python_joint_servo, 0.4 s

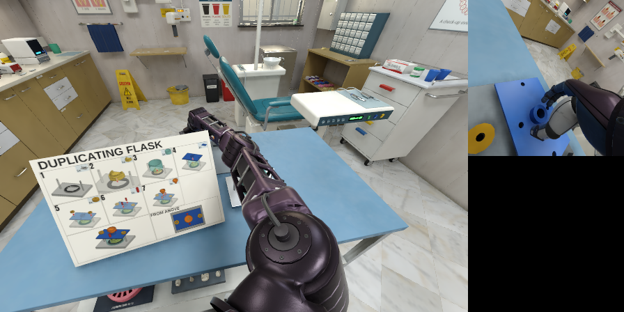R joints 62 49 -41 40 58 -55 -1, 614 -499 45, 0 0 -100, 96 -29 0, 44, tips 13 8 104, 20 64 105, 5 65 105, -8 34 55, -18 33 50. Torso joints 621. Base. Head -57 41. Camera 97 -74 529, 41 -63 -66, -84 -54 0
arm.servo_j([1.088, 0.847, -0.723, 0.697, 1.015, -0.968, -0.011])
arm.gripper.move(0.044)
arm.move_thumb(0.013, 0.008, 0.104)
arm.move_index(0.020, 0.064, 0.105)
arm.move_middle(0.005, 0.065, 0.105)
arm.move_ring(-0.008, 0.034, 0.055)
arm.move_little(-0.018, 0.033, 0.050)
torso.move(0.621)
base.move(0.000, 0.000, 0.000)
head.move(-0.999, 0.720)

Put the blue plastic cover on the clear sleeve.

arm.servo_j([1.075, 0.839, -0.719, 0.680, 1.019, -0.948, -0.022])
arm.gripper.move(0.030)
arm.move_thumb(0.013, 0.016, 0.104)
arm.move_index(0.020, 0.056, 0.105)
arm.move_middle(0.005, 0.059, 0.105)
arm.move_ring(-0.008, 0.033, 0.056)
arm.move_little(-0.017, 0.033, 0.050)
